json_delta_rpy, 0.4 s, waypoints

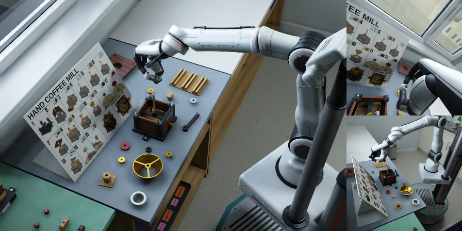R 632 242 166, 5 1 -100, 100 3 5, 10, tips 25 44 155, 25 87 157, 9 64 89, -14 61 79, -31 59 72. Base. Camera -440 980 1389, 52 -42 -74, -63 -78 -1

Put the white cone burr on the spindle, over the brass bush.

{"arm": {"position": {"x": -63.0, "y": 20.7, "z": 50.4}, "rotation": {"roll": -0.1, "pitch": 0.7, "yaw": 6.1}, "grip": 0.00, "thumb": {"thumb_x": 0.7, "thumb_y": 7.9, "thumb_z": -3.0}, "index": {"index_x": 1.1, "index_y": -7.9, "index_z": -3.8}, "middle": {"middle_x": 0.0, "middle_y": 0.1, "middle_z": 0.0}, "ring": {"ring_x": -0.2, "ring_y": 0.4, "ring_z": -0.4}, "little": {"little_x": 0.9, "little_y": -0.6, "little_z": 0.1}}, "base": {"forward": -0.1, "left": 0.0, "turn_left": 0.0}}
